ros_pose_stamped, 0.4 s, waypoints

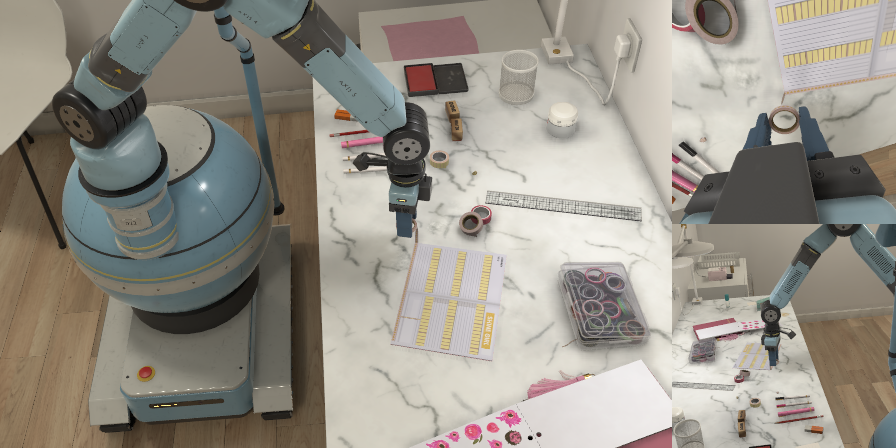R 362 576 54, 0 0 -100, 96 -28 0, 39. Camera 1386 479 1146, -69 -3 -73, 4 100 -8
pose: {position: {x: 0.3619, y: 0.5762, z: 0.0543}, orientation: {x: -0.799, y: -0.602, z: 0.001, w: 0.001}}
gripper: {position: 0.0389}

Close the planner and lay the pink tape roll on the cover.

pose: {position: {x: 0.4202, y: 0.5583, z: 0.1550}, orientation: {x: -0.799, y: -0.602, z: 0.001, w: 0.000}}
gripper: {position: 0.0355}
